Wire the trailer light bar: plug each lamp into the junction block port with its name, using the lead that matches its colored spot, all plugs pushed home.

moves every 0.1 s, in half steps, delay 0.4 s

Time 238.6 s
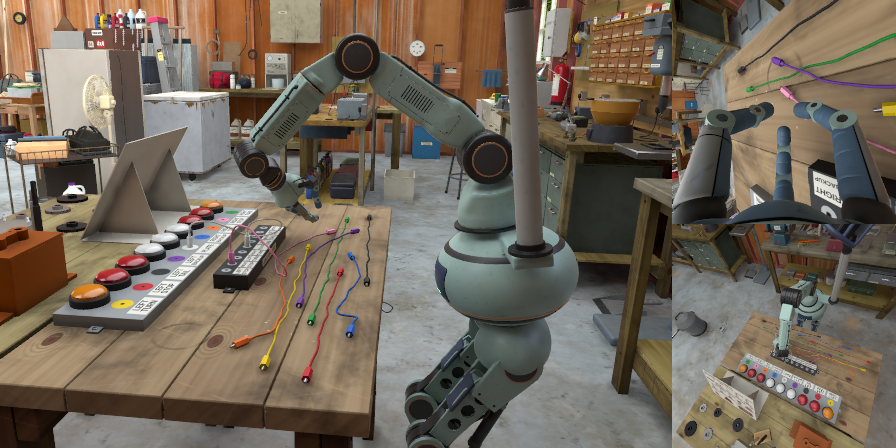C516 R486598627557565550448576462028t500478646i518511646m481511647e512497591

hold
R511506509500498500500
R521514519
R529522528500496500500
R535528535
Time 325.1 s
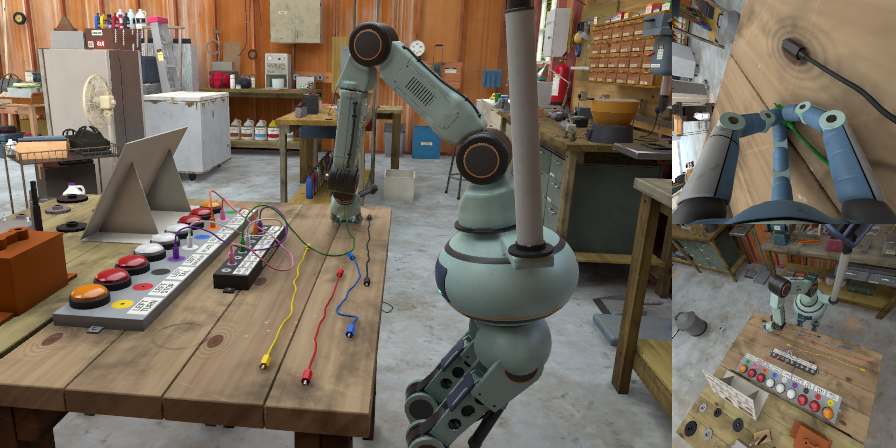C516 R510613670506564577494577437004t500491643i510500643m490500643e523489611

R487468501500510504500i469490476
R481444500500516507500t500517488i469488474m531488474
R475418498501524513500
R467402500499532516500
R453396503493536522500
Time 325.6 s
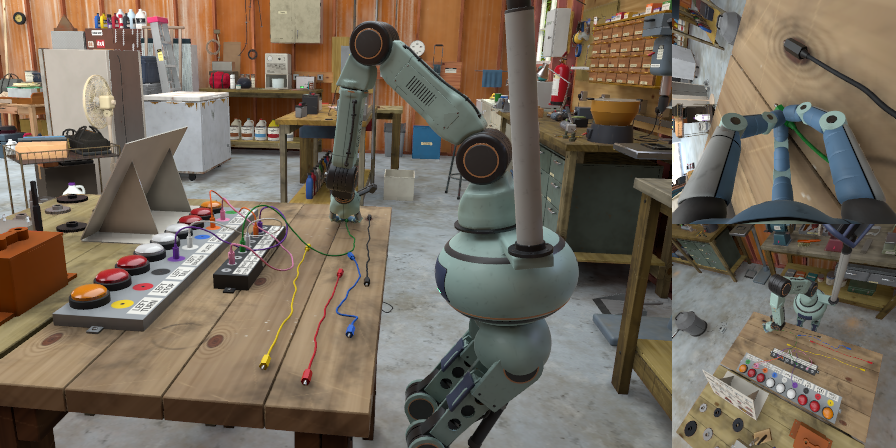C516 R509612670508564576492577436002t500494642i510502643m490502644e523488610

R440406504487536527500
R421422504480536530500
R405442503475532531500
R398466503470528528500t500516489i468488473
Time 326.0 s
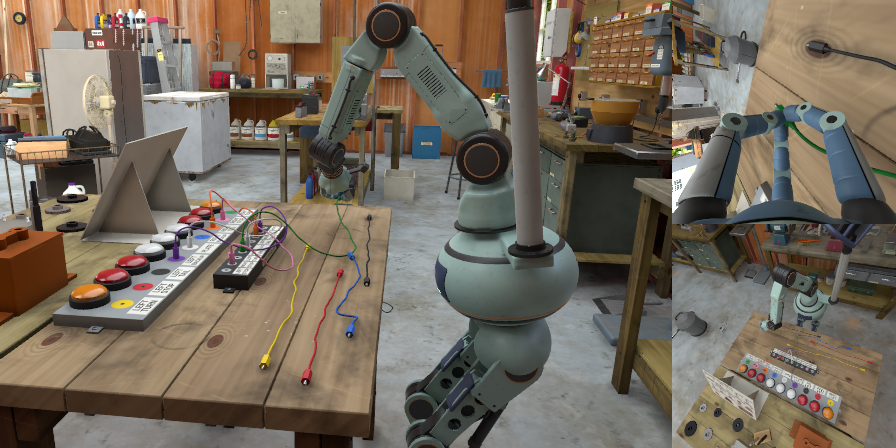C516 R501590670516567572467573440002t500494642i510502643m490502644e535476604

R395482504464524529500
R399490506463518531500
R402492508463514531500m532488473
R407492507460510532500
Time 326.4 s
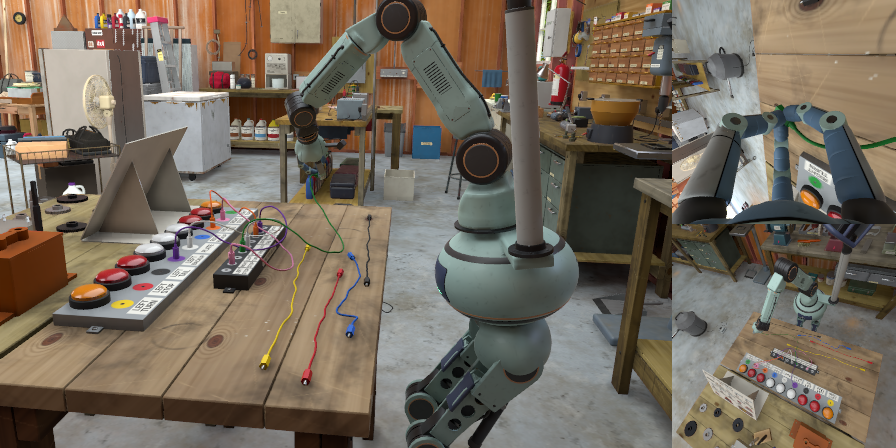C516 R482577670515582555438551440002t500494642i510502643m490502644e536476606

R410494506460506532500
R412496507461504534500
R414500508463502535500
R418510509463500535500t500515490i467489473m532489473
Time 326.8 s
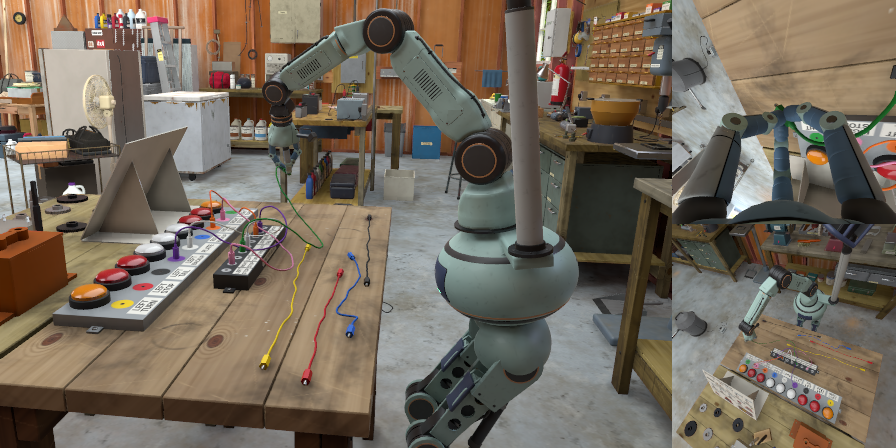C516 R459575671499596528423517438002t500494642i510502643m490502644e530483614

R421524508462498537500
R432544509461498534500
R444566509460498532500
R461586513462500530500
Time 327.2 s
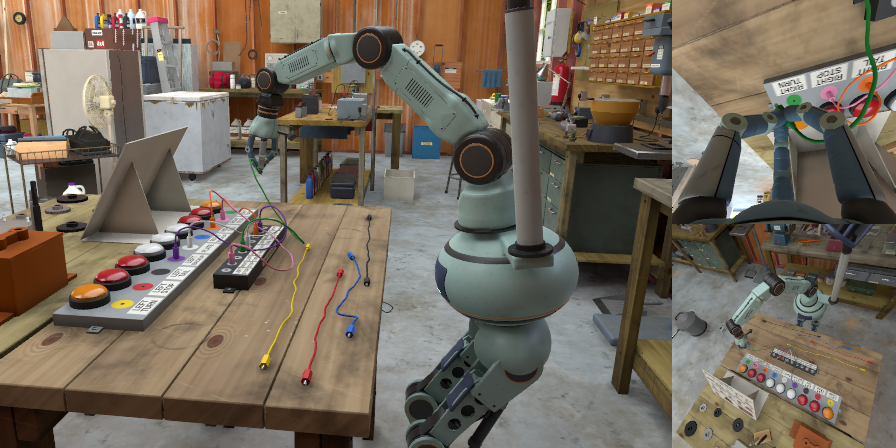C516 R439574672475597500423480440002t500494642i510502643m490502644e525494624

R476592511465504525500
R488580507474504519500
R497560505482502512500t500514491i466489472m533489472
R499536502491502506500
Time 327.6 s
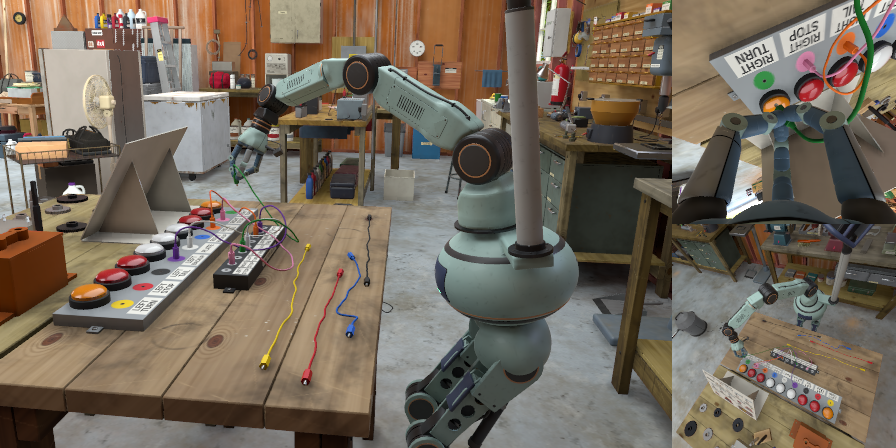C516 R426586673453584474433447449002t500494642i510502643m490502644e520511636

R500522500
hold
R503506499
hold
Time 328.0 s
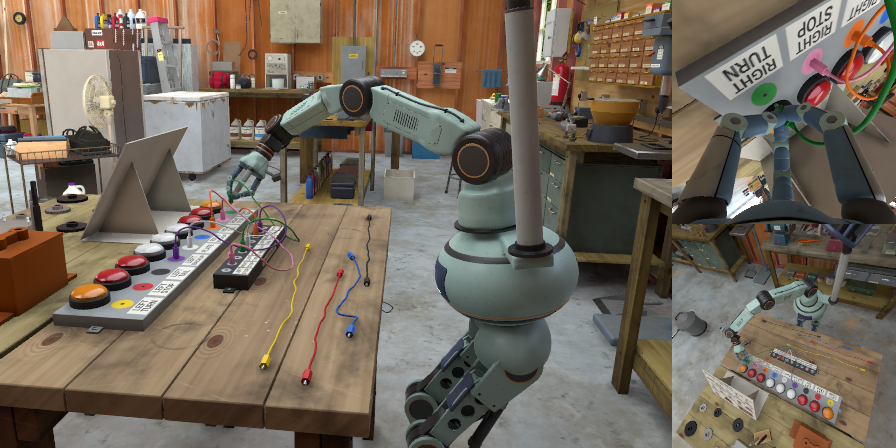C516 R423598674445575464438434458002t500494642i510502643m490502644e519521642

hold
hold
R501504503502500497500
R503510507503500492500t500513492i466489471m534489471
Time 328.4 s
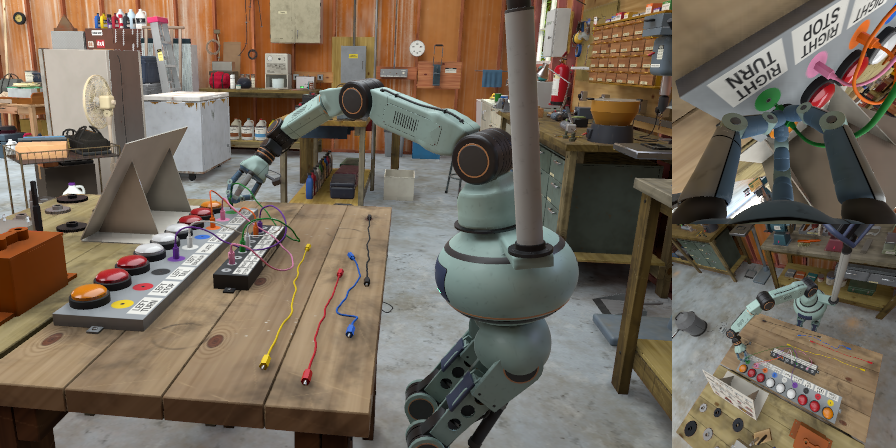C516 R423600674444574464438433459002t500494642i510502643m490502644e519523643

R502512504
R500510500
R501510498
R500512500
R500514500t500512492i465489470
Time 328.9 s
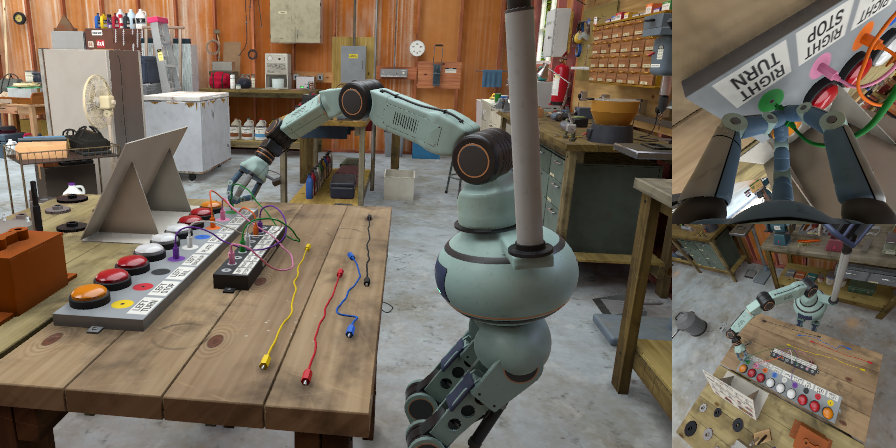C516 R424601675446576464436436458002t500494642i510502643m490502644e518524643

R500516500
R500520500t500511493i466490472m535489470
R501522498
R501522498m534489472
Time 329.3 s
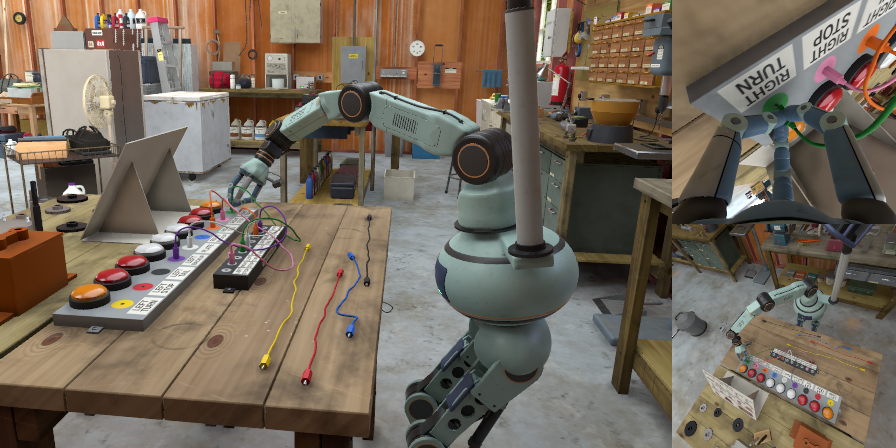C516 R424603675446577464436436458002t500495642i510502643m490502644e518525643

R501524498t500509494
Rt500515489i470485475m530484475
Rm530484474
hold
